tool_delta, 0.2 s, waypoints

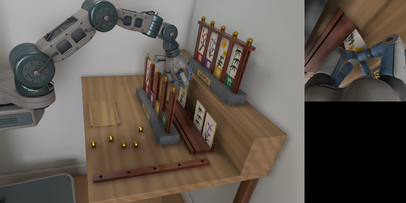R 183 465 974, 40 91 10, 88 -41 22, 0, tips 0 0 152, 21 0 125, 0 18 161, -21 0 125. Base. Camera 595, 5 50 86, 100 -9 0

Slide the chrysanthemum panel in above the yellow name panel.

R494505463500500500501t500503498i500500500m500494498r500500500 B500500500
